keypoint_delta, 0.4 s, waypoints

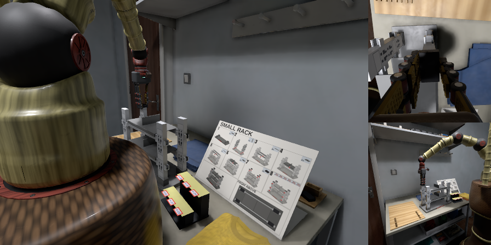R -228 206 1022, 0 100 1, 74 -1 67, 28. Base. Camera 514, 0 29 96, 100 -1 0

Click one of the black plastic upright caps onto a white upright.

R501501502520500514479501477 B500500500
